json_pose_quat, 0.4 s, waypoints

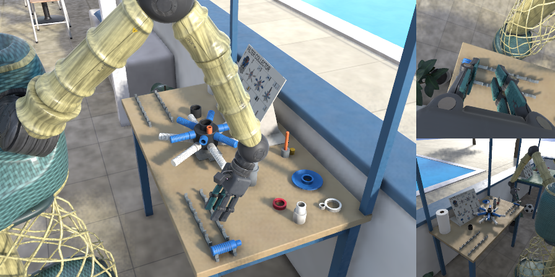R 453 -522 931, -45 13 -88, 27 96 1, 36. Base. Camera -61 -1192 1775, 48 67 -57, 80 -60 -2
{"arm": {"position": [0.453, -0.522, 0.931], "rotation": [0.237, -0.130, -0.962, -0.037], "gripper": 0.036}, "base": [0.000, 0.000, 0.000]}

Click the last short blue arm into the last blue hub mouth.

{"arm": {"position": [0.437, -0.574, 0.909], "rotation": [0.234, -0.133, -0.963, -0.032]}}
